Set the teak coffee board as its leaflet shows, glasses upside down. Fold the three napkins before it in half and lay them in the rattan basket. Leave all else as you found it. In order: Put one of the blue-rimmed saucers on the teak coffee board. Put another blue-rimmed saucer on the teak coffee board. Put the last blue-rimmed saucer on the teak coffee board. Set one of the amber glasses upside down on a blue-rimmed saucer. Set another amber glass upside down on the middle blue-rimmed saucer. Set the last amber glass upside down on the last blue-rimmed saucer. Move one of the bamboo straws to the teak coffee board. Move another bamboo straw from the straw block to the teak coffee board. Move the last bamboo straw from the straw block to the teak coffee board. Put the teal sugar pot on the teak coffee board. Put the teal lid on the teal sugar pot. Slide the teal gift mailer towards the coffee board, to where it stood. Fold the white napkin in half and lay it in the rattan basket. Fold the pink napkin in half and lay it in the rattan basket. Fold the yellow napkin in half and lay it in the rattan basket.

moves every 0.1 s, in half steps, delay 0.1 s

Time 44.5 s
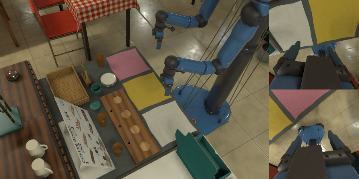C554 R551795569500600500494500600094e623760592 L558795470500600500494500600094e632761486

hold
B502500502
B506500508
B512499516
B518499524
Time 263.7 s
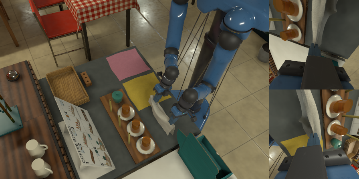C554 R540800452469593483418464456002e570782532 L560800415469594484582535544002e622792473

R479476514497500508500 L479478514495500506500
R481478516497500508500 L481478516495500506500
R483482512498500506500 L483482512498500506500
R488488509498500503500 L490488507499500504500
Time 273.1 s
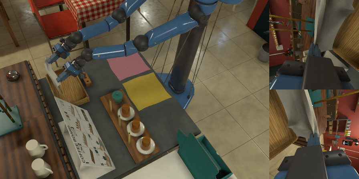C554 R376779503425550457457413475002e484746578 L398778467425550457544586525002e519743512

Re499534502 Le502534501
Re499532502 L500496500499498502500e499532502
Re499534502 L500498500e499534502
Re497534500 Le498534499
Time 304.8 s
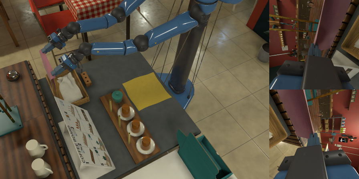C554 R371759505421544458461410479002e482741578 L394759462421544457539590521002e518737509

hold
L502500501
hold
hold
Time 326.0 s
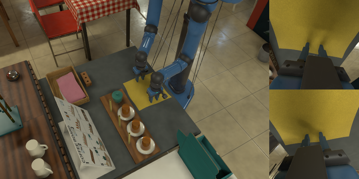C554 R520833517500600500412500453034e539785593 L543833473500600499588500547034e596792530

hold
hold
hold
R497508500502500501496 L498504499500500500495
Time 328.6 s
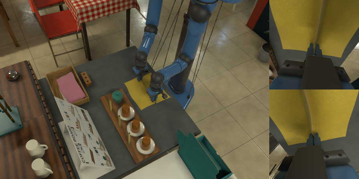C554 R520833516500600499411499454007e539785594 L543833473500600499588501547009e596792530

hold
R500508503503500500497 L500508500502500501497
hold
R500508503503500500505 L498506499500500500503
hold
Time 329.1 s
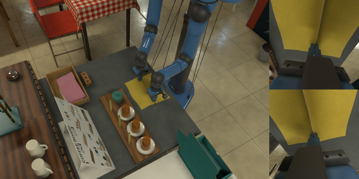C554 R520833516500600500411499454002e539785593 L543833473499600499588501547003e597792530

R500508503501500498495 L498506499500500500495
hold
hold
hold
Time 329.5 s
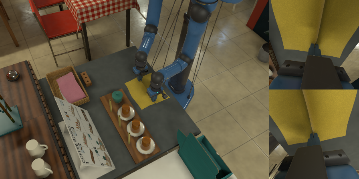C554 R520833516500600500411500454002e539785593 L543833473499600499588501547003e597792530

R500510503
hold
hold
R500508503
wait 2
R499500502502500501500 L501498498
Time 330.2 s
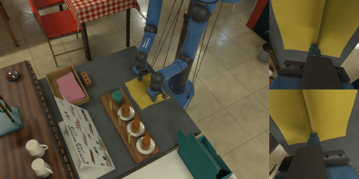C554 R520833516500600500411500454002e539785593 L543833473499600499588501547002e596792530

R499490502 L500488497
R497476500499500504500 L497476498500500503500
R497464500497500508500 L497464498498500506500
R499460502494500511500 L498460499496500509500
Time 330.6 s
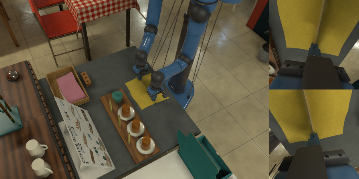C554 R519827516496600498411495454002e539786594 L542827473496600499588504547002e596792530

R497460500495500514500 L500462497493500512500
R496462499494500515500 L500462497492500514500
R494462498494500515500 L497462498492500514500
R494462498494500515500 L495462496492500514500
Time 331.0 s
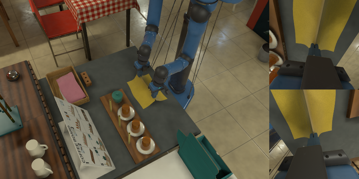C554 R519819516485599492413483454002e541786595 L541819472485599493587516546002e598792532

R494462498494500515500 L494460495492500514500
R494462498495500514500 L494460495492500514500
R494462498493500512500 L494460495492500514500
R490460497492500514500 L491462496492500514500
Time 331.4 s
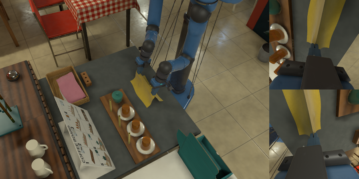C554 R517811515476596488415473455002e543786595 L540811472476596488585527545002e599792533

R487462498495500514500 L488462496493500512500
R487462498495500514500 L488462496493500512500
R488462496493500512500 L489462494493500512500
R490470497496500509500 L491470496496500509500
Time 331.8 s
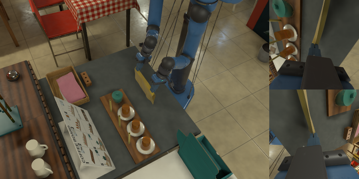C554 R515803514467593483418463457002e543786594 L538802471467593483582537543002e599792532

R493480500497500508500 L492478497495500506500
R496488499 L495488496
hold
hold
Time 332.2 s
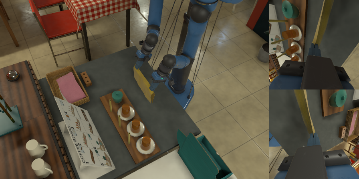C554 R514800514464591481419459457002e543786594 L536799471464592482581540542002e598792532

hold
hold
hold
hold
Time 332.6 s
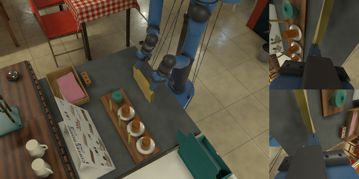C554 R514800514464591481419459457002e543786594 L536800470464592482581540542002e598792532

hold
hold
hold
hold
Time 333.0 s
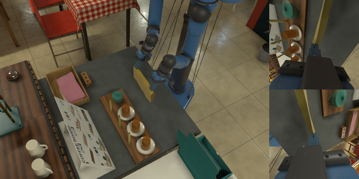C554 R514800514464591481419459457002e543786594 L536800470464592482581540542002e598792532

hold
R498500503 L499498502
R489494512500500503500 L490494510499498502500
R478488523499500504500 L478490523498498503500
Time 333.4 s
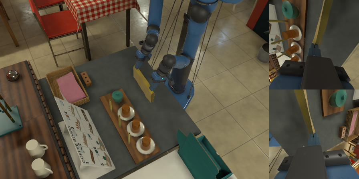C554 R513799515463591481420459457002e543786594 L535799471464591481581541543002e598792532

R462482537498500506500 L462482537495500506500
R449478547497500508500 L452476547496500509500
R446478552497500508500 L449476551496498509500
R446478552497500508500 L447476550496498509500
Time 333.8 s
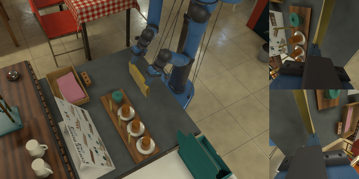C554 R501794526459589478422454458002e541788601 L524794482459588478578547542002e599792532

R444476548496500509500 L445476549497500508500
R442478544497500508500 L443478545497500508500
R439480541497502508500 L439480541497500508500
R435482536497502508500 L435482536497500508500
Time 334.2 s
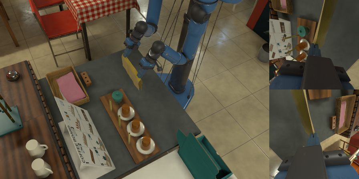C554 R488790535454586475425448460002e539790606 L511790492454585475575552541002e595792530

R433484535497500508500 L433482535497500508500
R433482535498500506500 L432482534496500505500
R433482535498500506500 L433482535496500505500
R433482535497502508500 L433482535497500508500
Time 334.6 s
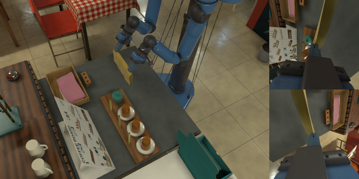C554 R475786542452583474427445460002e536790608 L499786498451583473573556540002e585791528

R434482528497502508500 L431482528497500508500
R431480518498500509500 L431480518497500508500
R428480503497500510500 L430480503496500509500
R427482490494502511500 L428480489496500509500
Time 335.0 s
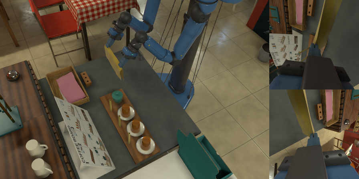C554 R460782546447580472430440462002e530788607 L483782502447579471570561538002e574789528

R428480483494502511500 L426480482496500509500
R426478482496500509500 L426480482493500510500
R428478483496500509500 L426478482493500510500
R428480483494500511500 L426478482494500511500
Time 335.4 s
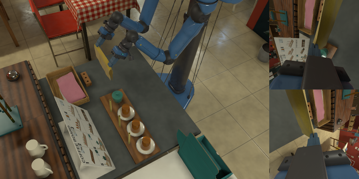C554 R442778541441574469435433465002e522785603 L465777498441574468565567535002e563785527

R429480481494500511500 L427478480496500509500
R430480477496500509500 L430480477496500509500
R432480471496500509500 L432480471494500511500
R434480465494500511500 L434480465494500511500
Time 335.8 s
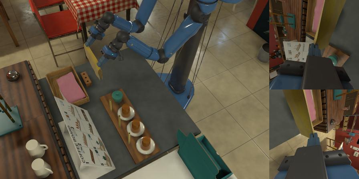C554 R426773536436569466440427467002e514781598 L449773493436568466560573533002e553780524

R435480463494500511500 L433478462496500509500
R435480463496502509500 L433478462496500509500
R435480463496502509500 L435480463494500508500
R437480465494500508500 L435480463494500508500
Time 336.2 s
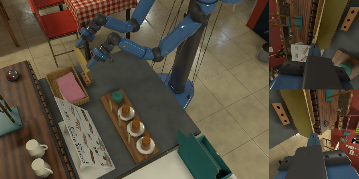C554 R413770529432564465444423470002e505774593 L436770486432564464556577531002e543773521

R437478465494500508500 L435478463494500511500
R435478463496500509500 L435478463494500511500
R435482463496500509500 L435482463496500509500
R435484463496500509500 L435484463496500509500
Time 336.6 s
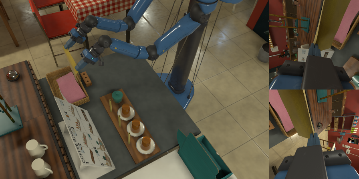C554 R398766521428559462449419472002e497766587 L421766478428558462551581528002e535765517

R435486463496500509500 L435484461496500509500
R435486463496500509500 L435486461496498509500
R435488463494500508500 L433486462494498508500
R438488466494500508500 L437486465494500508500
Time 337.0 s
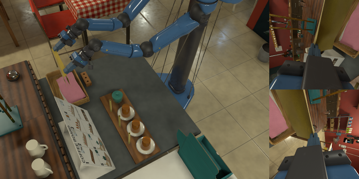C554 R383763513425553460454415475002e488754582 L406763470425552459546585525002e525752513

R449490471497500508500 L449488471497500508500
R466492479498500506500 L466492479
R484494488 L484494488498500503500
hold
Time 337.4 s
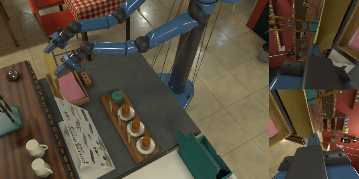C554 R374762508423549459457413476002e483745579 L398761465423548459542587523002e520742510

hold
hold
L501500498
hold
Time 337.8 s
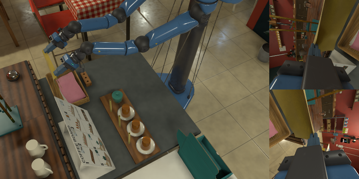C554 R375761508423549459457413477002e483745579 L398761465423548459542588523002e520743510

hold
hold
hold
hold
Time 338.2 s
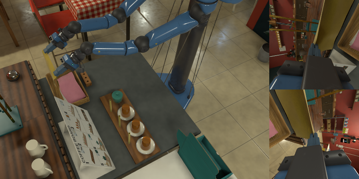C554 R375761508423549459457413476002e483745579 L398761465423548459542588523002e520743510

hold
hold
hold
hold
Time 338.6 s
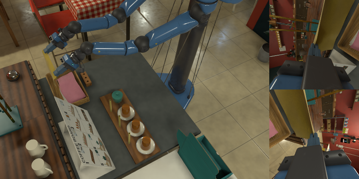C554 R375761508423549459457413476002e483745579 L398761465423548459542588523002e520742510

hold
hold
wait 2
R502504501 L500506500
R502516501e502518501 L500516500e500514500
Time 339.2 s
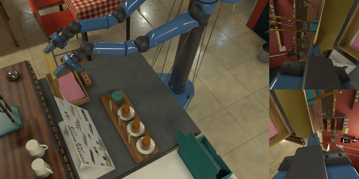C554 R375761508423549459457413477002e483745579 L398761465423548459542588523002e520742510

R500530500e500534500 L500530500e500532500
R500544500e500544500 L501542498e500542500
R498550499e502544501 L501550498e500542500
R500546500e502542501 L500546500e500540500
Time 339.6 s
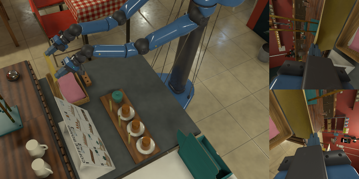C554 R375770508423549459457413476002e484753579 L398769465423548459542588523002e520751510

R502538501e500542500 L500538500500500500500e500538500
R502538501e500542500 L502538501e500540500
R500540500e500542500 L503540500e500542500
R499540502e500542500 L500542500e500542500
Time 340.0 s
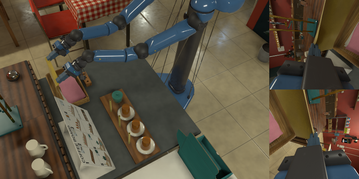C554 R375781508423549459457413477002e484763579 L398780465423548459543587523002e520760510

R499542502e502544501 L500540500e500542500
R500540500e500544500 L500538500e500542500
R502540501e500544500 L503540500e500544500
R502536501e500542500 L503538500e500542500
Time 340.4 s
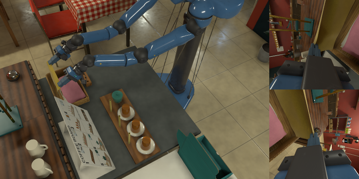C554 R375789508423549459457413477002e484772579 L398789465423549459543587523002e520769510

R500528500e500540500 L500528500e500538500
R500514500e498524499 L500512500e498524499
hold
hold
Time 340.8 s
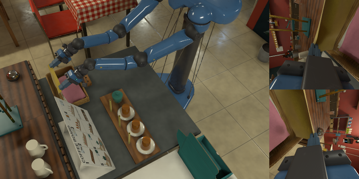C554 R375794508423549459457413477002e483778579 L398794465423548459542588523002e520775510

hold
hold
hold
hold
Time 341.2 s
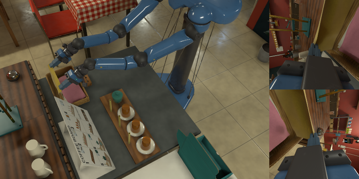C554 R375794508423549459457413476002e483777579 L398794465423548459543587523002e520775510

R497504500 L498506499
R496508499499500502500 L497510498
R495514496 L495514496
R495522496 L494522495
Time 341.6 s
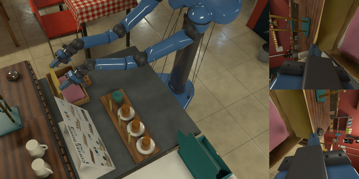C554 R374795508423548459457413477002e483777579 L397795465423548459542587523002e519773510

R497524498500500497500 L498524496501500496500
R503524502502500494500 L504524501502500494500
R510522507503500492500 L509522504503500492500
R514522508503500492500 L514522508503500492500
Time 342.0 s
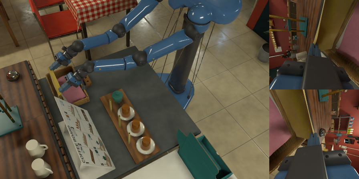C554 R374802508425552459454415476002e483776579 L397802464425552460546585525002e519772510

R516520509505500494500 L516520509505500494500
R517520510506500492500 L518520509506500492500
R517520510504502491500 L518520509504500491500
R518518509504502491500 L518520509504500491500
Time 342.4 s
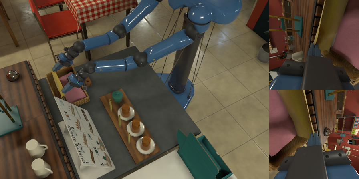C554 R378806510428558461449418473002e484779580 L401806466428558462551581528002e520776510

R517520510506500489500 L518518509504498491500
R517520510506500489500 L518520509506498489500
R517518510506500489500 L518522509506500489500
R518518509506500489500 L518520509506500489500
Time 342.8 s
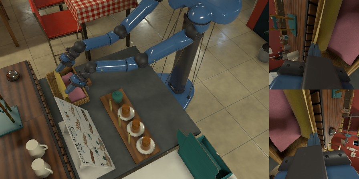C554 R382811512433565464442424470002e485781580 L405811469433565464557576531002e521778511

R518520509506500489500 L518518509506500489500
R519520512507500488500 L518518509507500488500
R519518512507500488500 L520520510506500485500
R519518512507500488500 L520518510505500486500
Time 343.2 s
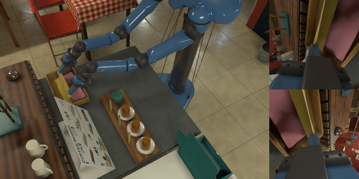C554 R385814514438571467437430467002e485782581 L409815470438572467563570534002e522778511

R519518512508500486500 L520518510507500488500
R517518510508500486500 L520518510508500486500
R518516509507500488500 L518516509508500486500
R518514509507500488500 L517514508507500488500
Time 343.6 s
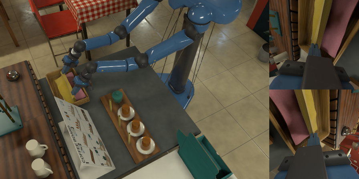C554 R389819516446579471430439463002e485781581 L413819473446579471570561537002e521778511

R514512508506500489500 L515510506506500489500
R510508507506500492500 L511508506503500492500
L506504502501500496500
hold
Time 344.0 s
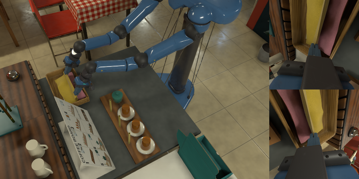C554 R392821517452584474426445461002e485780580 L415821474451584474574555539002e521777511

hold
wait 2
R502500501500500500514 L502500501500498500514
hold
hold
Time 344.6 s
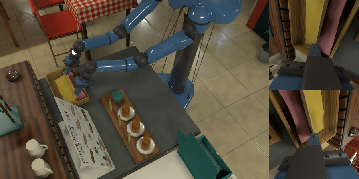C554 R392821517452584474426445460005e485780580 L416821474452584474574555540002e521777511

R500498500 L500498500
hold
hold
hold
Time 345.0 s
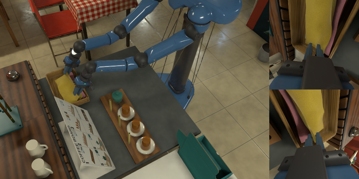C554 R392821518452584474426445460016e485780580 L416821474452584474574555540016e521777511

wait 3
R503496500500500500504 L502496501500500500504
R504490501 L504492501
R508484503 L508484503
R511478506 L511478506
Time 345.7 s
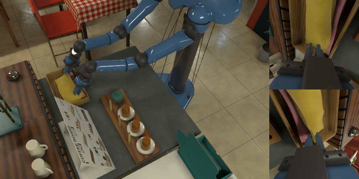C554 R393819518452584474426445460016e485781580 L416820474452584474574555540020e521778511

R512474507 L512474507
R512474507 L512474507
R512474507 L512474507
R512474507 L512472507
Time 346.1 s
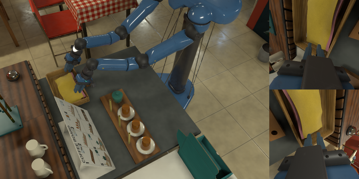C554 R395814519452584474426445460020e486783581 L419815476452584474574555540020e523781512

R511478506 L511476506
R509484504 L508482506
R506490502 L505490504
R502494501 L502496501
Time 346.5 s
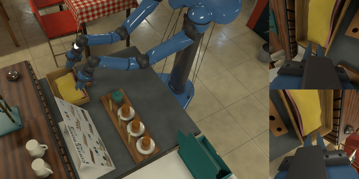C554 R398810520452584474426445461020e487784581 L421810477452584474574555540020e524782512

R500498500
hold
hold
hold
R500496500 L502496501
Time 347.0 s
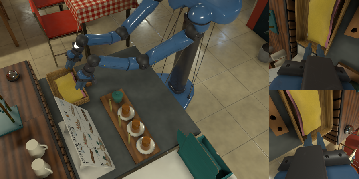C554 R398810520452584474426445460020e487784581 L421810477452584474574555540020e524782512

R500486500e500484500 L502486501e500486500
R500472500e500470500 L500472500e500468500
R502458501e500460500 L500458500e498458499
R503450502e498456499 L503450500e498456499
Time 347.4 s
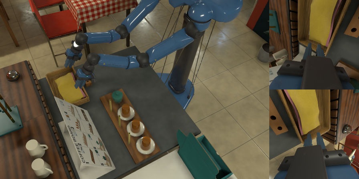C554 R398803520452584474426445460020e487779581 L421803477452584474574555540020e523776512

R502444501e497452498 L502444501e498452499
R500448500e498452499 L500448500e498452499
R500456500e498456499 L500456500e498456499
R500458500e498458499 L500458500e498458499
